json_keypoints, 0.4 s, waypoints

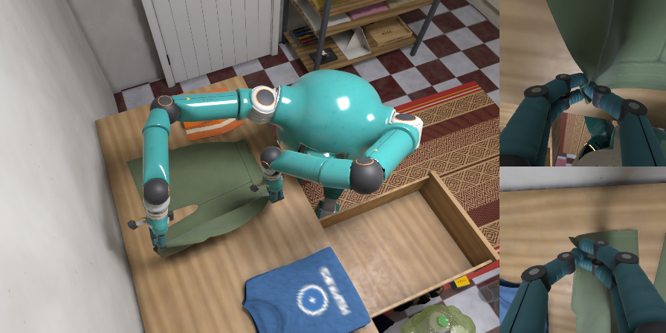R 592 -424 990, 31 -7 -95, -72 -67 -19, 0, tips 0 -6 145, 12 4 147, -12 1 146. L 294 -131 896, 5 6 -100, -72 -68 -8, 0, tips 0 9 145, 12 -4 146, -12 -5 145. Base. Camera 869 -17 2103, -48 -16 -86, -28 96 -2
{"right": {"points": [555.0, -414.9, 1103.4, 599.6, -416.9, 991.5, 585.1, -430.2, 987.8], "thumb": [0.0, -6.4, 144.7], "index": [11.5, 3.7, 147.2], "middle": [-11.5, 0.7, 145.6]}, "left": {"points": [287.8, -138.3, 1015.2, 287.0, -137.6, 894.8, 301.5, -123.9, 896.5], "thumb": [0.0, 9.3, 144.7], "index": [11.5, -3.9, 145.5], "middle": [-11.5, -4.9, 144.9]}, "base": [0.0, 0.0, 0.000]}

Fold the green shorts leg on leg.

{"right": {"points": [556.4, -414.0, 1103.4, 600.4, -416.5, 991.3, 585.9, -429.8, 987.7], "thumb": [0.0, 16.6, 130.7], "index": [11.5, -17.6, 135.6], "middle": [-11.5, -16.8, 136.0]}, "left": {"points": [287.8, -137.9, 1015.3, 287.0, -137.2, 894.8, 301.5, -123.5, 896.5], "thumb": [0.0, -15.3, 130.0], "index": [11.5, 13.9, 136.4], "middle": [-11.5, 12.1, 136.0]}, "base": [-5.0, -3.7, 0.000]}
